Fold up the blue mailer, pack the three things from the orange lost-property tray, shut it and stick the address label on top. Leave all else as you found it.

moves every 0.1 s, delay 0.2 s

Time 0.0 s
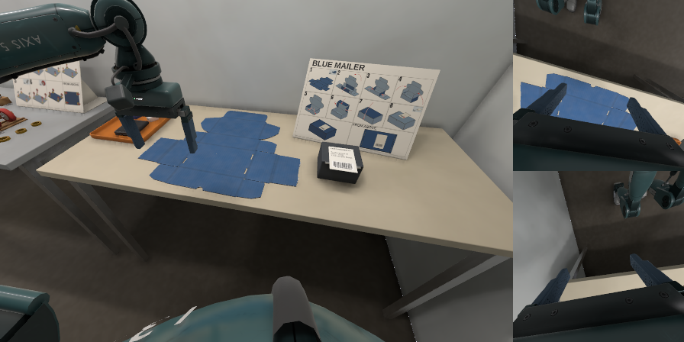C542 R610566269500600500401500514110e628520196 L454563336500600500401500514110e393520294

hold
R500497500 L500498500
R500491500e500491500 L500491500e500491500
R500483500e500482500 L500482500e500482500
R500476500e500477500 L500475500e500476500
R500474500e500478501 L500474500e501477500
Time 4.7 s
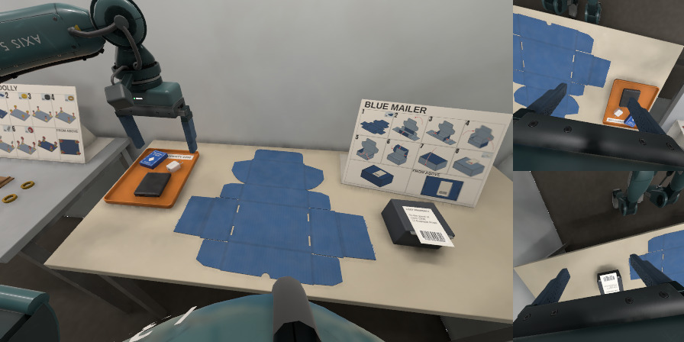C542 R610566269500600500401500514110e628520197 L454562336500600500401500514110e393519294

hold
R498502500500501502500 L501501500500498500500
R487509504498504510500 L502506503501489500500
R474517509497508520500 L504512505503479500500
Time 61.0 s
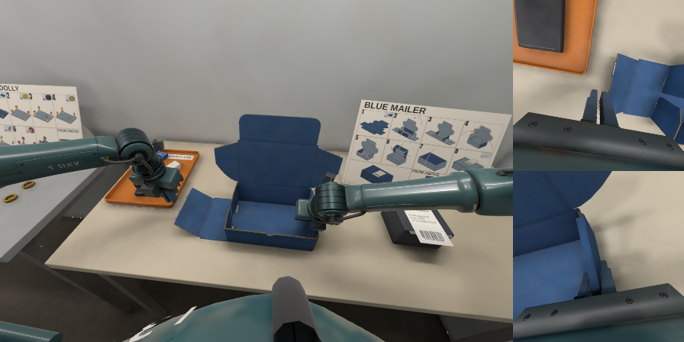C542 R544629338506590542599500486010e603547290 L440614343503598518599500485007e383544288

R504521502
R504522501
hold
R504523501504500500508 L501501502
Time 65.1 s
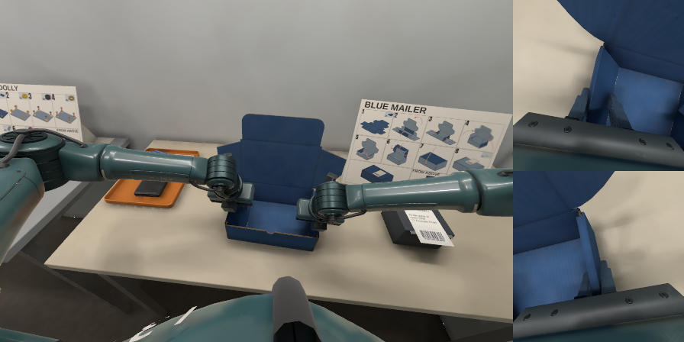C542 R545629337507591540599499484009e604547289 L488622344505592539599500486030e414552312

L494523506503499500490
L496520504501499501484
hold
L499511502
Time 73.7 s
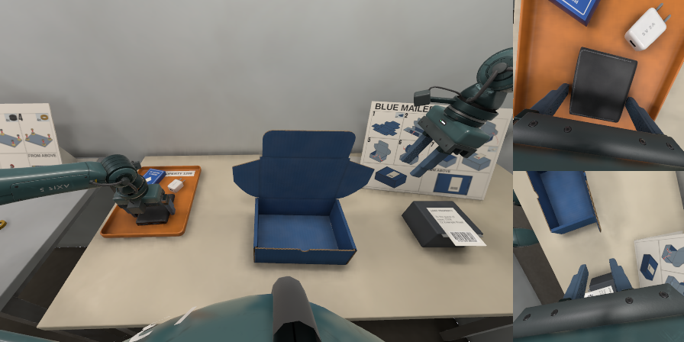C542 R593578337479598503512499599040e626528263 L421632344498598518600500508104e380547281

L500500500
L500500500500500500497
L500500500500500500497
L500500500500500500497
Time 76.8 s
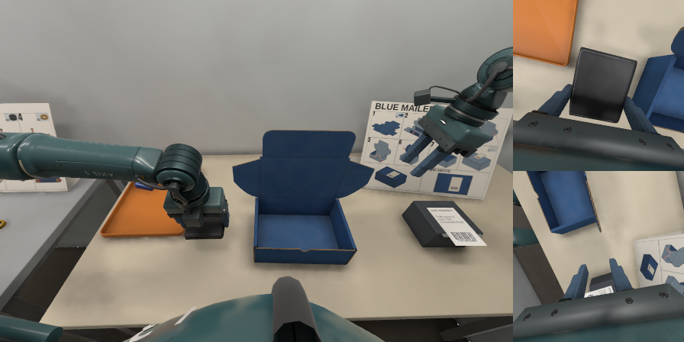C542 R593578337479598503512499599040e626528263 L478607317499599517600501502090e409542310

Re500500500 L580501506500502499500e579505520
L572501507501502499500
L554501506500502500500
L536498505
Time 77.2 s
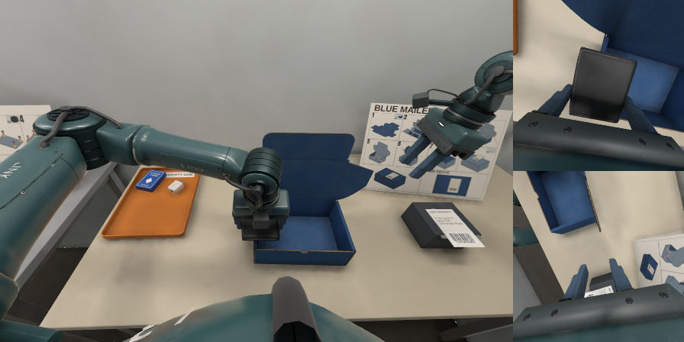C542 R593578337479598503512499599040e626529263 L511608319500599517600500499090e442545319

L517500504500501499500
L506500502
hold
hold
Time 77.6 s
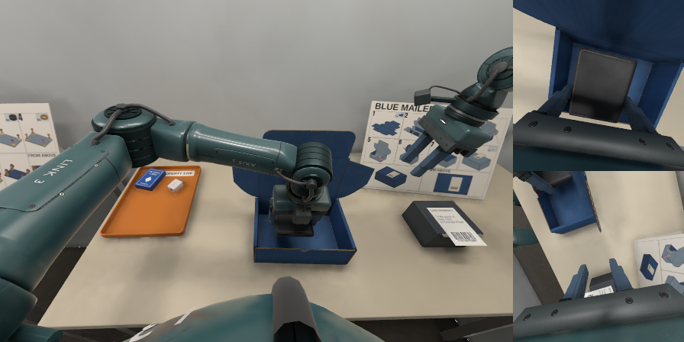C542 R593578337479598503512499599040e626528263 L525608321500599516600500498090e451545319

L499500501501500500500
L499503501
L499517501
L500534500
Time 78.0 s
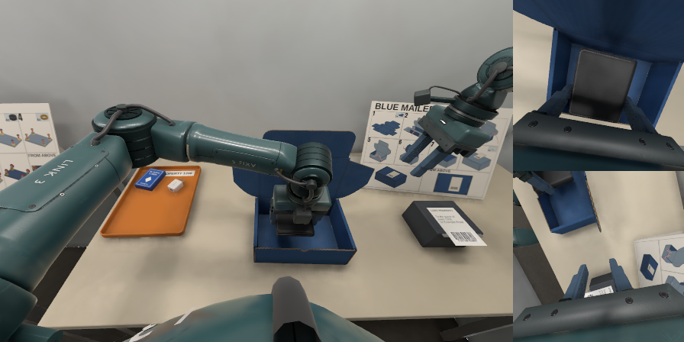C542 R593578337479598503512499599040e626528263 L525608321501599517600500497090e451545319

L500546500
L499547500501500500500
L499535500
L500521500
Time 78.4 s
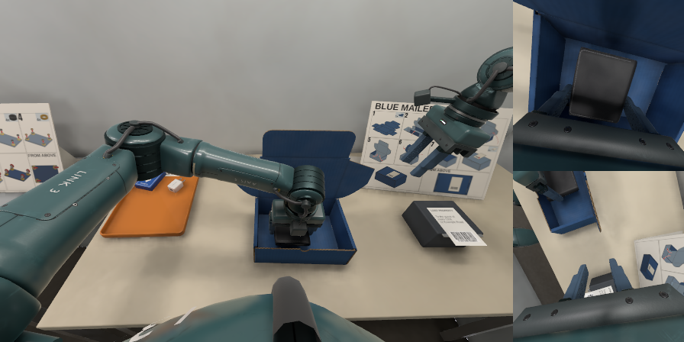C542 R593578337479598503512499599040e626528263 L524625321500598517600500498090e452554318

L501511500
L500507500500500500511
hold
hold
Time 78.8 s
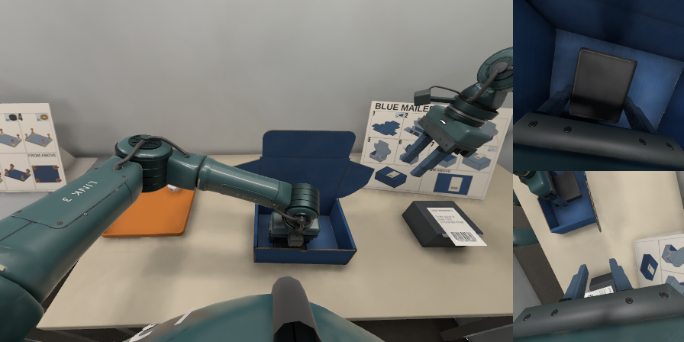C542 R593578337479598503512499599040e626528263 L524631321500598518600500498095e453558317

L500500500
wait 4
L500477500
L500454500
L500442500
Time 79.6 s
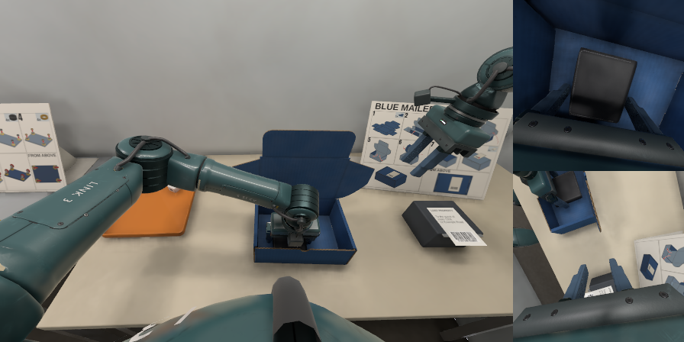C542 R593578337479598503512499599040e626528263 L524632321500598518600500498101e453558317

L497446499499500500497e493468504
L485464498499501500500
L468484497499501500497
L445496496499502500500
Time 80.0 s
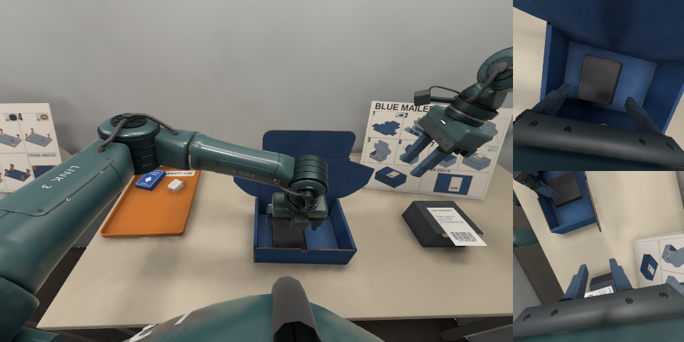C542 R593578337479598503512499599040e626528263 L523608321501598518600500497098e448544319

L427498497500503501497
L421499498500504501500
L423500501500504500497
L429501509499504500500e430494465
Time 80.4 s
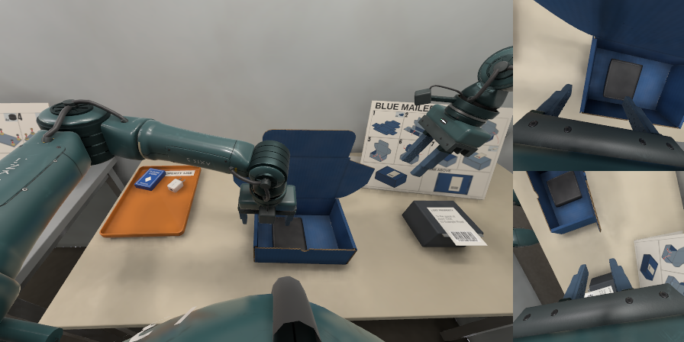C542 R593577337479598503512499599040e626528263 L499606319501598518600500494093e421542315

L435502518499503501500
L438503528500503501500
L437506536500503500500
L436507544500504500500
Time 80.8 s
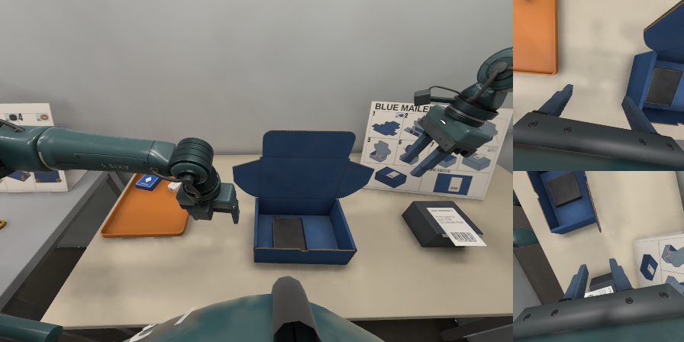C542 R593578337479598503512499599040e626528263 L470606324502598517599500488090e394541300

L437507549500504501500
L439507553500504501500
L441507556500504500500e497498497
L443508557501503500500
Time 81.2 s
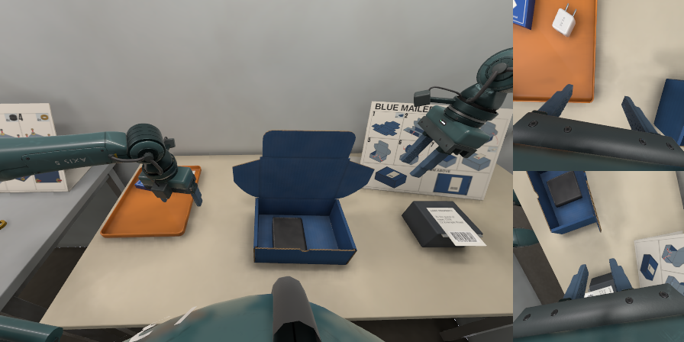C542 R593578337479598503512499599040e626528263 L444609343503599517599500483090e384542289

L448507556501503501500
L453508553501503501500
L459507550501503500500
L466506543500503500500
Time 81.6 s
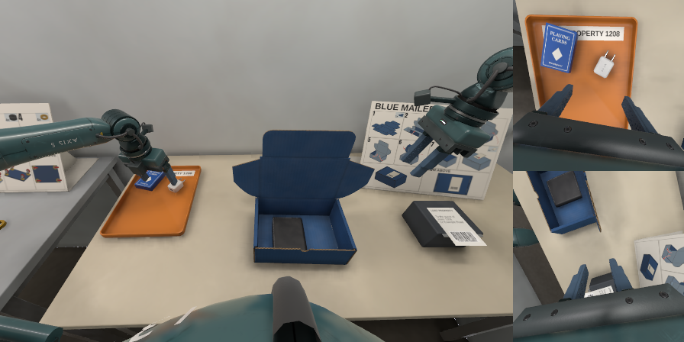C542 R593578337479598503512499599040e626528263 L421612366504599516598500479090e388543293

L473504536
L482503526501502501500
L490503517
L497502509
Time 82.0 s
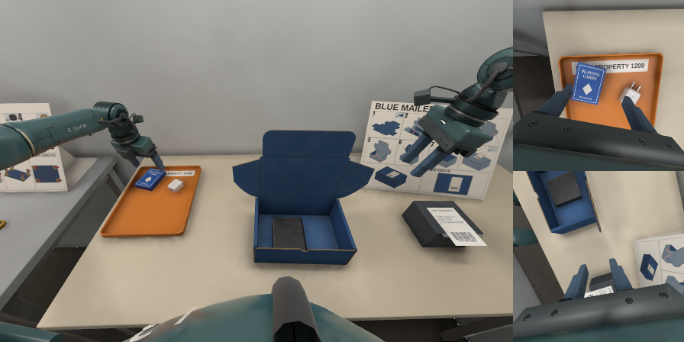C542 R593578337479598503512499599040e626528263 L406614383505599516597499476090e397546302

hold
hold
hold
L499509494500500500497
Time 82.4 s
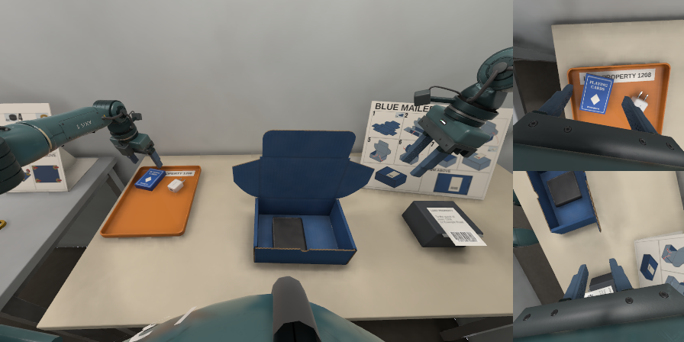C542 R593578337479598503512499599040e626528263 L404615386505598517597500475090e399547303

L497518488
L496528485
L497531486500500500497
L499529490
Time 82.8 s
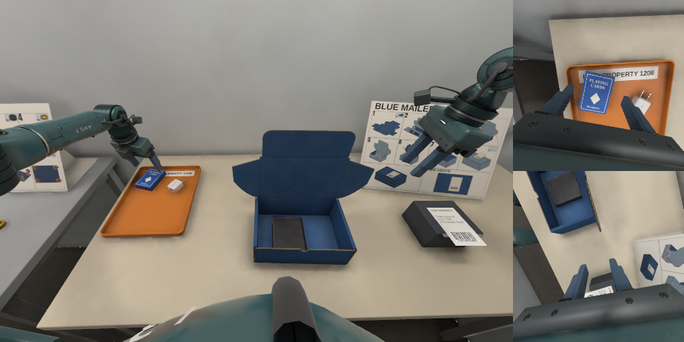C542 R593578337479598503512499599040e626528263 L404619384504598517597500475087e397548302

L499522496500500500497
L500512500
L500504500500500500497
L500500500
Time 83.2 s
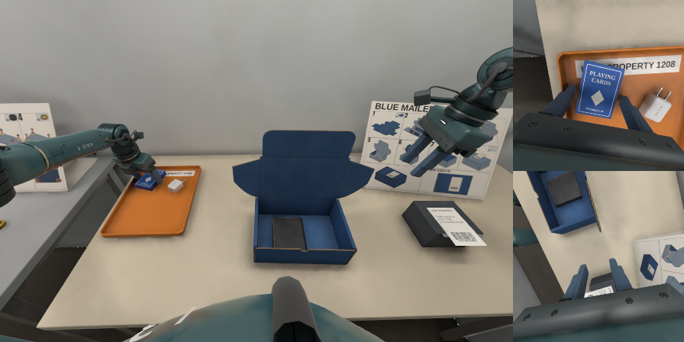C542 R593578337479598503512499599040e626528263 L403631380504598517597500475081e396553300

L500500500500500500497
hold
L500500500500500500497
hold
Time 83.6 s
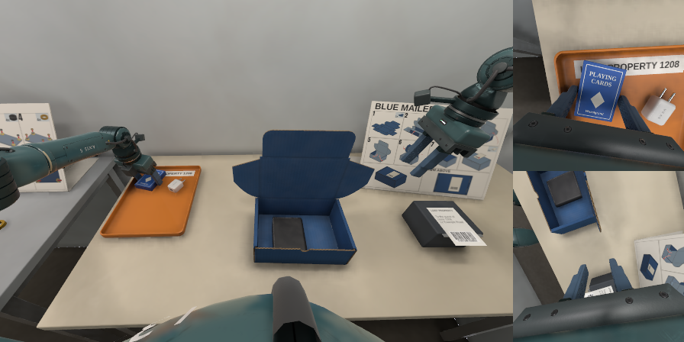C542 R593578337479598503512499599040e626528263 L403631380504598517597500475075e396553300

L500500500500500500497
hold
L500500500500500500497
hold
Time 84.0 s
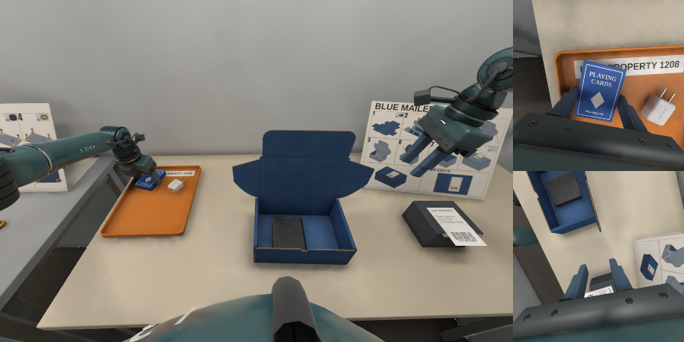C542 R593578337479598503512499599040e626528263 L403631380504598517597500475069e396553300

L500500500500500500497
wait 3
L500488500
L500475500
L499459501
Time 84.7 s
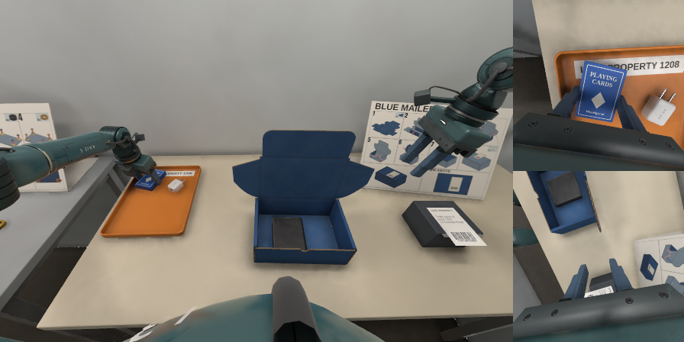C542 R593578337479598503512499599040e626528263 L403631380504598517597500475066e396553300

L500453500500499500500
L499455500
L501465499
L505480494e494488496
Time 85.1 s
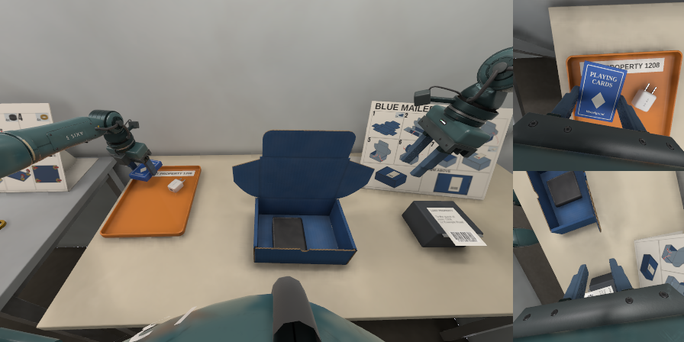C542 R593578337479598503512499599040e626528263 L403614380504598517597500476066e392545297

L512492487500499500500
L522497476500498500500
L532498466500498500500
L542497456499498500500
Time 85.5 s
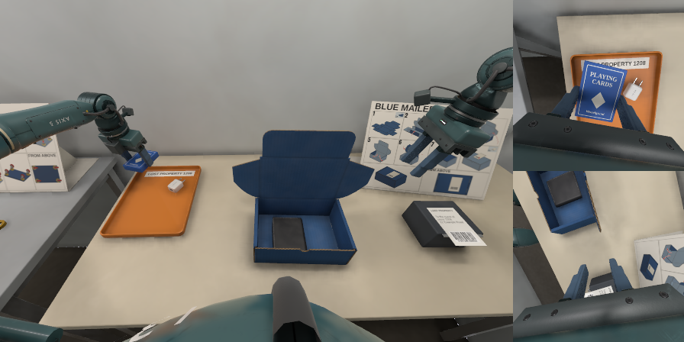C542 R593578337479598503512499599040e626528263 L405607377504598517597500476066e390542295

L551498450499497500500
L559498445500496500500
L564499442500496500500
L568498442499496499500e505498508
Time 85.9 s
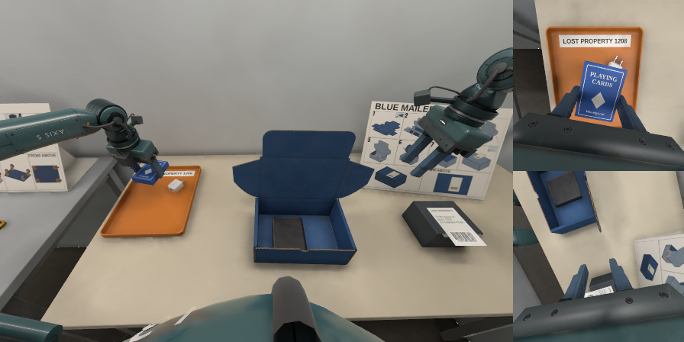C542 R593578337479598503512499599040e626528263 L425606357503598517598501480066e382541286

L571499444499496499500e516498521
L573499449499497500500e527498533
L573500455499497500500e539500542
L571499465500496500500e550500546
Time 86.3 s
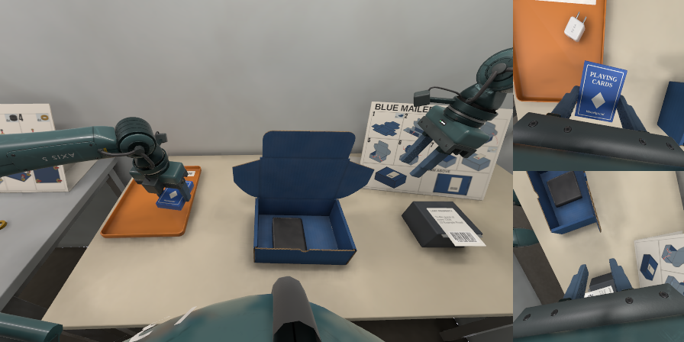C542 R593578337479598503512499599040e626528263 L453606333502598518599501486066e388541293

L570500474500496499500e558501544
L573501485500496499500
L578503494499496500500
L582503500499496500500
